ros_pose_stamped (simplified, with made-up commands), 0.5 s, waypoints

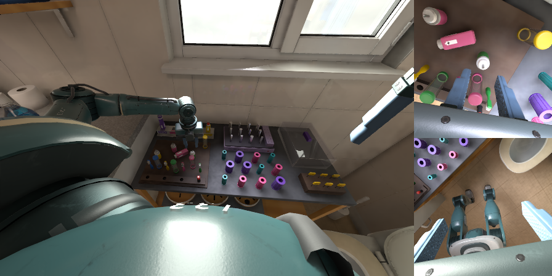R 328 -129 468, 0 0 -100, 0 -100 0, 110. L 416 328 110, 1 0 -100, 61 -79 0, 37. Base. Head 32 47. Camera 97 42 605, 58 36 -73, 53 -85 0
right_pose: {position: {x: 0.3277, y: -0.1291, z: 0.4675}, orientation: {x: -1.000, y: 0.000, z: 0.000, w: 0.000}}
right_gripper: {position: 0.1100}
left_pose: {position: {x: 0.4156, y: 0.3277, z: 0.1103}, orientation: {x: -0.946, y: -0.324, z: -0.004, w: 0.000}}
left_gripper: {position: 0.0368}
base: {forward: 0.0000, left: 0.0000, turn_left: 0.000}
head: {pan: 0.558, tilt: 0.816}

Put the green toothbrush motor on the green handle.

right_pose: {position: {x: 0.3278, y: -0.1290, z: 0.4676}, orientation: {x: -1.000, y: 0.000, z: 0.000, w: 0.000}}
left_pose: {position: {x: 0.4164, y: 0.3293, z: 0.0327}, orientation: {x: -0.946, y: -0.324, z: -0.004, w: 0.000}}
base: {forward: 0.0002, left: 0.0001, turn_left: 0.000}
